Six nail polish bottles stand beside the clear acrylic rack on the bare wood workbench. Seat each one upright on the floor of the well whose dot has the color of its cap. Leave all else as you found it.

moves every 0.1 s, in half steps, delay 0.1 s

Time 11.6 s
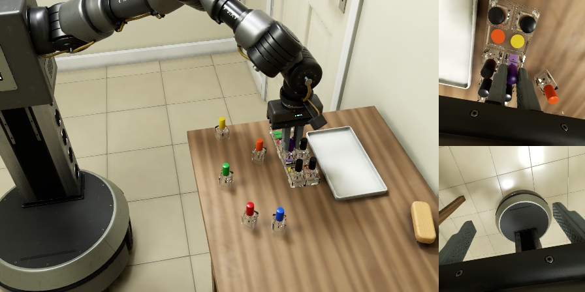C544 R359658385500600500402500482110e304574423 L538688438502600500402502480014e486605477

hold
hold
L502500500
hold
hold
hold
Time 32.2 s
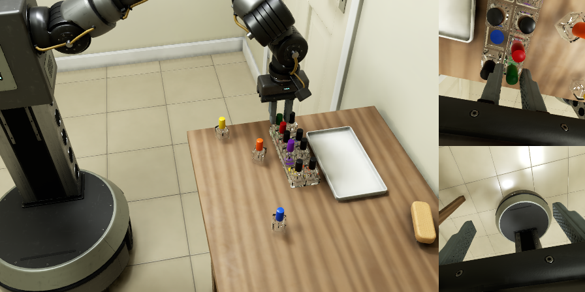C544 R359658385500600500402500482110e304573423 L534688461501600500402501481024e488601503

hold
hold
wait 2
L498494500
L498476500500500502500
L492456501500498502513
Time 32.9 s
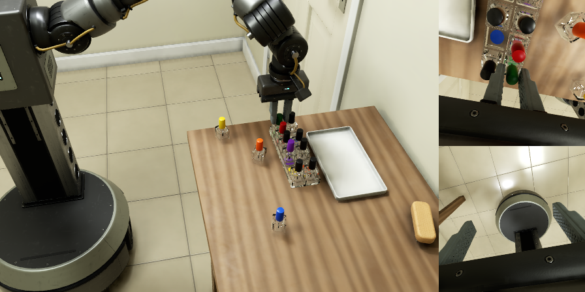C544 R359658385500600500402500482110e304573423 L534688461500600500402501481020e488601503

L464444498500488500500
L429448498500478500500
L401470496500470500500e476466555
L387494498500466500500e480476555
L381512496500466500500
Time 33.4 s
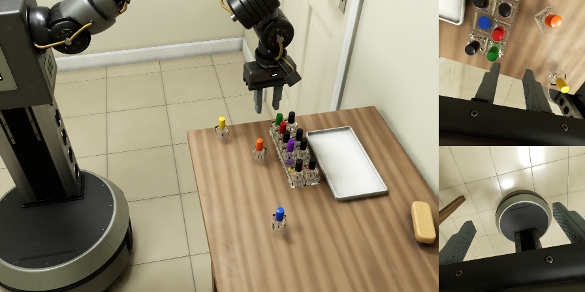C544 R359658385500600500402500482110e304574423 L523678461500600500405500470033e484594509

L387516496500468502500
L409512497500476502500
L437508499500484502500
L468504498
hold
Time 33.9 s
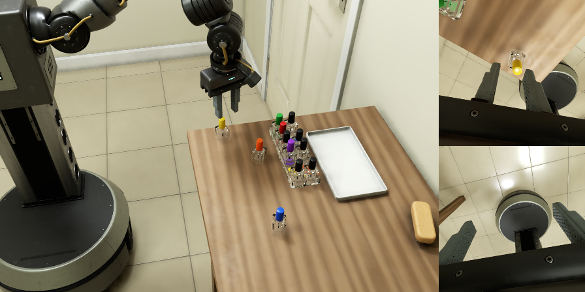C544 R359658385500600500402500482110e304574423 L499680460501600500414501449033e483594518

hold
hold
L498502500
L498512500500502500500
L498524500
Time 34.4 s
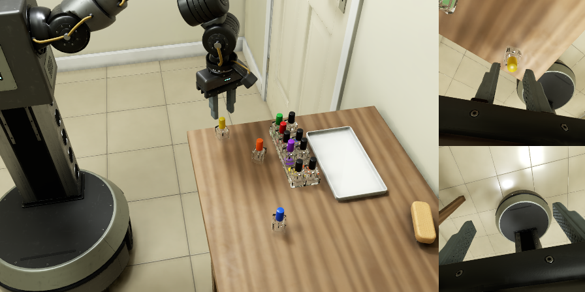C544 R359658385500600500402500482110e304573423 L499681460500600500414500448033e483595518

L498536500500504500500
L498538500500504500500
L498532500
L500522500
hold
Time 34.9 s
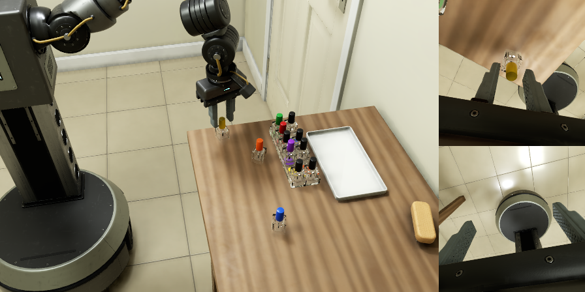C544 R359658385500600500402500482110e304573423 L498688460500600500413500451033e486600517

hold
hold
L498500500500500500466
hold
hold
hold
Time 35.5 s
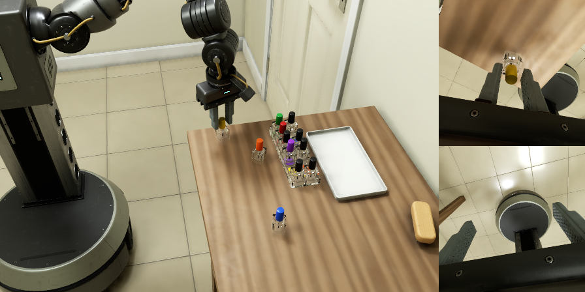C544 R359658385500600500402500482110e304573423 L498689460500600500413500451016e486600517

hold
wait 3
L500476500500502500500
L504450500500504500500
L515422490500510500500
L528410479500514500500e462434472
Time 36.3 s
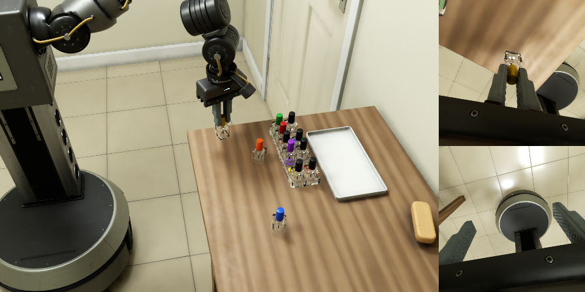C544 R360658385500600500402500482110e304573423 L499685460500600500412500452014e485598518

L552418462500518500500e463434442
L572438447500518500500
L587464435500520500500
L592482430500518498500
L594494430498518498500
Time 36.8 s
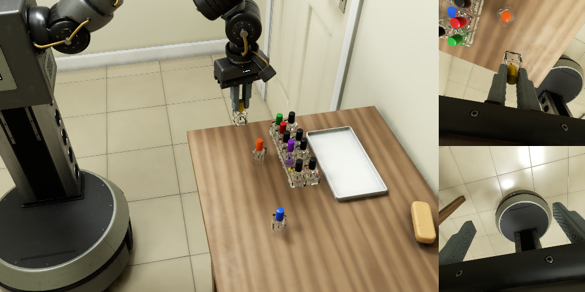C544 R359658385500600500402500482110e304573423 L513668449499600500406499466014e478586497

L595498432498518498500
L593502432498518498500
L587504437500518498500
L570504449500514498500
L550502466
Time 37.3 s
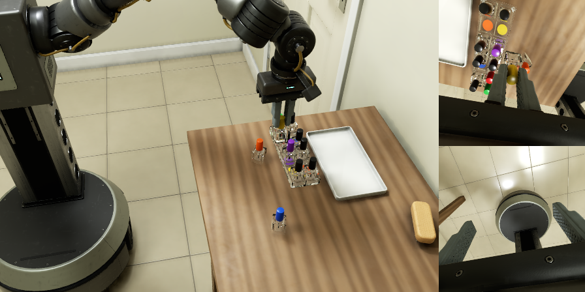C544 R359658385500600500402500482110e303573423 L533668435499600500402499478014e478593473

L526500485
hold
hold
hold
hold
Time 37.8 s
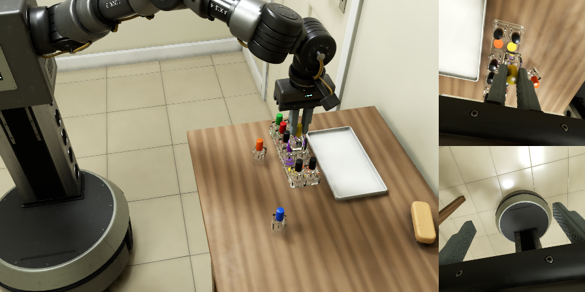C544 R359657385500600500402500482110e304573423 L539668430500600500402500482014e478599464

L500514500500500502500
L500530500500498502500
L500544500500498504500
L500546500
L502538500
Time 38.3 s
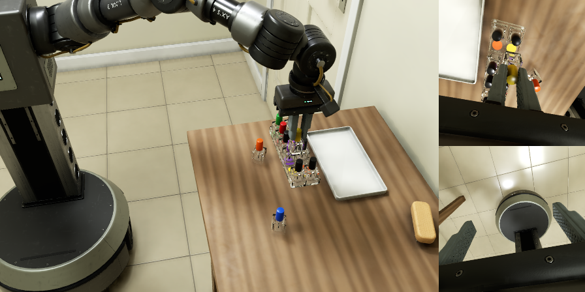C544 R359658385500600500402500482110e304573423 L540674430498600500402498481014e480603464

L500526500
hold
hold
hold
hold
